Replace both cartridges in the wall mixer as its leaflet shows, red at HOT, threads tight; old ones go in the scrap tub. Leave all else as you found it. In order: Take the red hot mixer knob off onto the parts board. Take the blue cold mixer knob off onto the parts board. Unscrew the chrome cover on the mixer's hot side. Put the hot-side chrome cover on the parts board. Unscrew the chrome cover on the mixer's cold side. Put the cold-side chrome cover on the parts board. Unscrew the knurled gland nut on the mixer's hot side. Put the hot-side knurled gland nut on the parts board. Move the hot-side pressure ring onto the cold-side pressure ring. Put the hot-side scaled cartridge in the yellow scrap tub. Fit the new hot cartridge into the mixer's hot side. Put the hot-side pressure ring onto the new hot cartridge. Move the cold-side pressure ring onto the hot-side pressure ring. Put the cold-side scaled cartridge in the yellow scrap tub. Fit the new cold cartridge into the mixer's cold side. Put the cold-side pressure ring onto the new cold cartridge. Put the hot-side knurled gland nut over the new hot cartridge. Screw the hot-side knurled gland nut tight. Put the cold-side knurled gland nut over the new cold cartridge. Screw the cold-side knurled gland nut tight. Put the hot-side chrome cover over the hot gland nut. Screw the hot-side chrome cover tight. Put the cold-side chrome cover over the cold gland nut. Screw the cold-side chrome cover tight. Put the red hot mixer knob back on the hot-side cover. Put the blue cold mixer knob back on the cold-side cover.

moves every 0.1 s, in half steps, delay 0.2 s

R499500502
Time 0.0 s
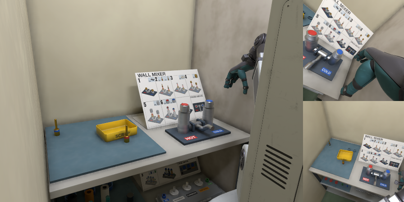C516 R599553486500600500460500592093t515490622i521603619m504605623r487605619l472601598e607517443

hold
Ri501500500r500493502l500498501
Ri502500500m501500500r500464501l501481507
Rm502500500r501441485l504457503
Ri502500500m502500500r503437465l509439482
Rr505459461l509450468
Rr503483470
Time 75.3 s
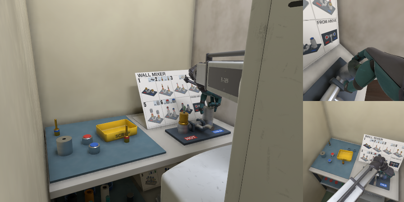C516 R575585499499600500588501547068t515506622i524589623m506589623r491531578l481532570e554532458

R502500501497598498500i500493500m500495500
R501500503496584500500t500503500i500493500m500495500
R501500503497562501500t500503500i500494500m500495500
R502500501497542501500t500503500i500499500m500495500
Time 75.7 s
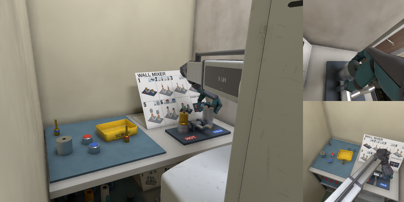C516 R575585499500600501595500468059t515509622i524581623m506584623r491531578l481532570e549532481

R500498500t500503500m500495500
R499498502498502499500t500504500m500495500
R497500501500488500500m500499500
R497500501500478500500t500504500
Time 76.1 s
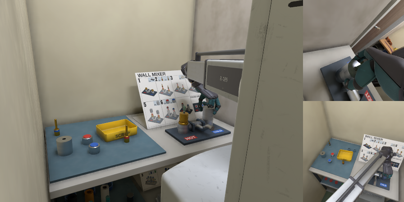C516 R576585499500600500583500445053t515512622i524579623m506580623r491531578l481532570e551532487

R499500502500458500500i499497500m500496499
R499500502500436500500t500508499i499493500m500492498r500499496l501500498
R497500501500416500500t500513498i499490500m500489498l502499496
R497500501500402500500t500514498
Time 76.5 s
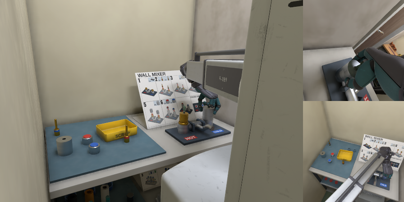C516 R575585499500600500592500460051t516514622i524580623m506580623r491531578l481532570e549532482

R496500500501396498500t500515497m500490498r501499496l502500496
R496500500503394499500r500499496l502500496
R496500500502394501500r500499496
R497500498502396501500t500514498r500499496l501499496
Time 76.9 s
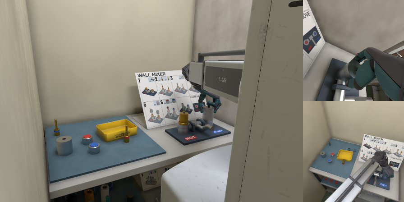C516 R575585500500600499594500534048t516516622i524578623m506579623r492530574l483531565e553532460

R497500498502396501500
R497500498502394501500r500499496l500499496
R499500497502394501500t501513498m500489498r500499496l500500497
R499500497502394501500
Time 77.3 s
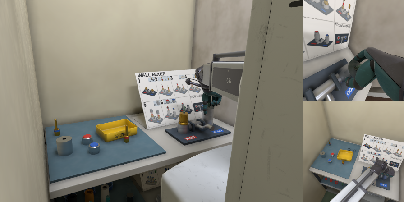C516 R575585499500600499544501590048t514516622i524579623m506580623r492529570l484531561e566532448

R501500498502396501500t502513498r500500496l500501498
R501500498501396503500
R500498500501402503500
R500498500501414503500t501512498i499493499m500491498r500500498
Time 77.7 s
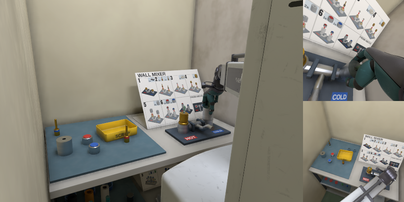C516 R575585499501600500479501598048t515516622i524578623m506579623r492528567l483531558e579532448

R500500500499436502500t500505499i500497500m500497499r500500499
R500500500499458502500t500501500i500501500m500501500r500500501
Rt499500500i500501500m500501500r500500501
R500500500499498502500t499500500i500501500m500501500
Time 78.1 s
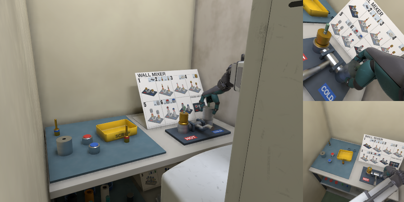C516 R575585499501600501425500566049t516515622i524579623m506579623r492528565l483531556e592532460

R500500500499512502500t499499500i500501500m500501500
R499500502499522502500t500498500i500503500m500503500
R497500501500542500500t500494500i500507500m500508500r500500502l500500502
R497500501500564500500t500493500i500509500m500509500r500501506l500500508
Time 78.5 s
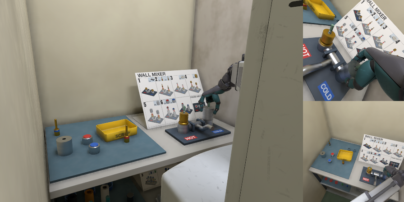C516 R575585499500600500424500565052t515514622i524580623m506581623r492528566l483531557e592532459

R497500501500584500500i500506500m500506500l499500505
R498500503500598500500r500500505l499501507
R498500503500602500500r500501503l500500503
R498500503501604498500r499502505l500501506
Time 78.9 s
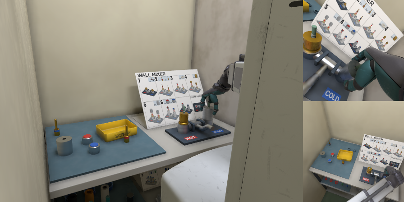C516 R575585499500600499458500591067t515507622i524588623m506589623r492529571l483531562e585532451

R498500503501606498500r499502505l500501506
R498500503501606498500r500501503l500501502
R498498503499606497500r500501501l500501502
R500498504499606497500l500500502
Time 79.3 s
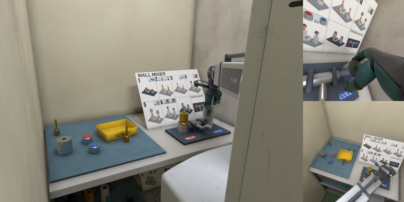C516 R575585499498600500540501592068t515506622i524589623m506590623r491531577l482532568e564532448

R501500506499606497500
R501500503498606496500t500501500i500501500
R501500503497606498500t500505500i500497500m500496500
R501500503498606499500
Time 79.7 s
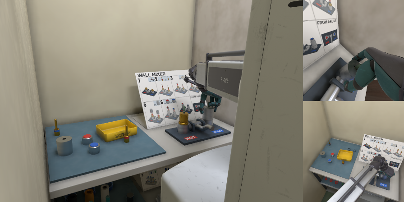C516 R575585499499600501592501538068t515506622i524589623m506590623r491532578l482532570e551532462

R501500503498598499500i500496500m500496500
R501500503496584500500t500502500i500495500m500495500
R502500501496562500500i500495500m500495500
R502498501497542501500t500502500i500495500m500494499
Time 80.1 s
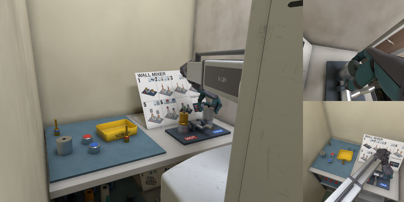C516 R575585499500600501595500468060t515511622i524585623m506586623r491532578l482532570e549532481

R500498500500522500500t500502500i500495500m500494500
R499500502500508500500t500503500i500495500m500494500
Rt500503500i500499500m500499500
R499500502t500504500m500500499
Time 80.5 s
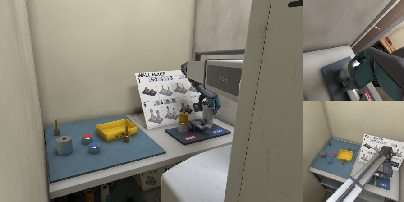C516 R575584499500600501583500444052t515513622i524580623m506580623r491532578l482532570e551532487

Rt500503499i499498500m500496499
R499500502497498501500t501509499i499494500m500492499r500499496l501500498
R500500500498494499500t501514497i499490499m500489498l502499496
R500500500500486500500r500499496
R499500502500478500500t501515498m500490498r500499496l502499496
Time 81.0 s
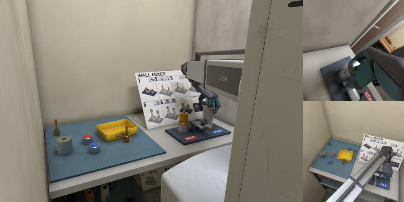C516 R575584499500600500583500445050t515515622i524580623m506579623r491531577l482532569e551532487

R499500502500458500500r500499496l501499496
R499500502500436500500r500499496l501499496
R496500502502416501500t500515497r500499496l501499496
R496500502502404501500r500499496l501500497
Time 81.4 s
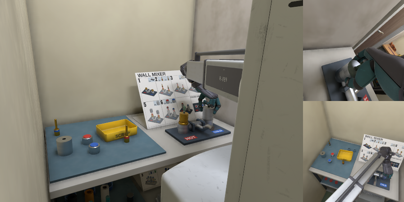C516 R575585499500600500594500466048t515515622i524578623m506578623r492530573l483530564e549532479

R496500500501396498500
R496500500501394498500r500499496l500501498
R496500500503394499500
R496500500502394501500r500500496l500501498
